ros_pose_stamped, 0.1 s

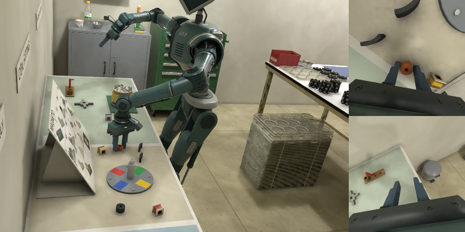R 479 -372 1085, 59 -15 -79, -24 -97 0, 33. L 457 455 867, 1 -1 -100, 86 52 0, 35. Base. Camera 665 1734 1649, -29 -86 -42, -96 25 14
right_pose: {position: {x: 0.4794, y: -0.3721, z: 1.0851}, orientation: {x: 0.940, y: -0.115, z: 0.318, w: 0.040}}
right_gripper: {position: 0.0333}
left_pose: {position: {x: 0.4573, y: 0.4546, z: 0.8666}, orientation: {x: 0.492, y: 0.870, z: -0.003, w: 0.007}}
left_gripper: {position: 0.0353}
base: {forward: 0.0000, left: 0.0000, turn_left: 0.000}

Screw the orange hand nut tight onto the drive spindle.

right_pose: {position: {x: 0.4791, y: -0.3720, z: 1.0849}, orientation: {x: 0.940, y: -0.115, z: 0.318, w: 0.040}}
left_pose: {position: {x: 0.4566, y: 0.4539, z: 0.8666}, orientation: {x: 0.492, y: 0.870, z: -0.003, w: 0.007}}
left_gripper: {position: 0.0000}
